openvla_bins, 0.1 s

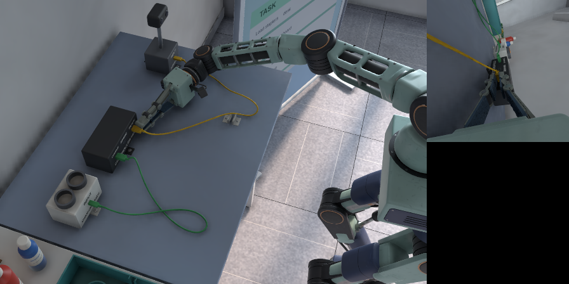R -192 -52 1342, -62 69 -37, -8 -52 -85, 9. Base. Camera 1077, 0 -61 -79

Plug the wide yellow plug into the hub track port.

130 128 127 127 129 127 0 128 128 128
